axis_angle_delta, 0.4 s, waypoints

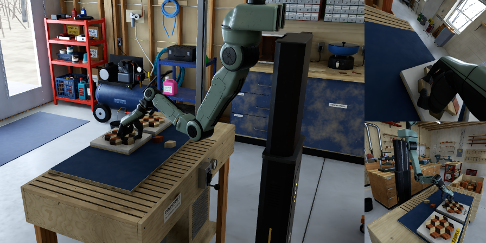R 661 -130 56, -1 -1 -100, 86 50 -2, 13, tips 22 33 129, 23 77 131, 8 54 76, -14 52 67. Base. Camera -304 1361 827, 39 -85 -36, -91 -41 0

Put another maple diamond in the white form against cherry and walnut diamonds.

position: -0.3 -0.3 1.4; gripper: 1.8; thumb: 0.0 -0.4 0.0; index: -0.1 0.5 0.0; middle: 0.0 -0.1 0.4; ring: 0.0 -0.2 0.4
base: 0.0 0.0 0.0
